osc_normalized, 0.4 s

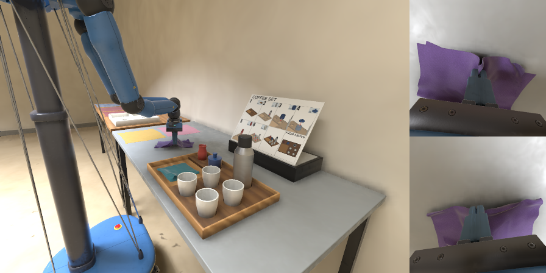R 450 12 843, 0 -1 -100, -90 43 0, 2. L 495 104 843, 0 0 -100, 90 -44 0, 2. Base. Camera -16 -1034 1233, 52 80 -30, 84 -54 2

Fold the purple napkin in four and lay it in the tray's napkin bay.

[-0.001, -0.001, 0.149, 0.000, 0.000, 0.000, 1.00, -0.002, 0.000, 0.154, 0.000, 0.000, 0.000, 0.91, 0.000, 0.000, 0.000]
